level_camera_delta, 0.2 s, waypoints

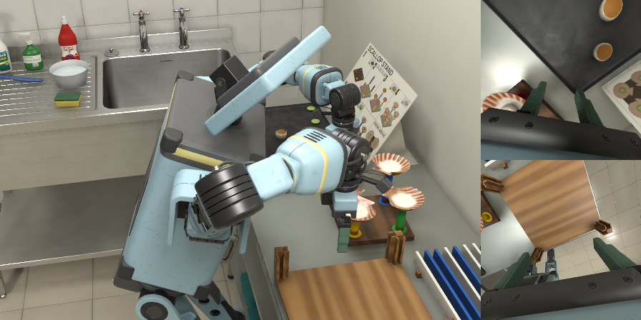R 204 901 1083, 0 100 0, -2 0 -100, 110. L 292 1084 1648, 0 100 -1, 70 0 71, 51. Base. Camera 2092, -1 55 83, 100 1 0

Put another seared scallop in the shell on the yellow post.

R500501500500500500500 L501511548500500500500 B500500500
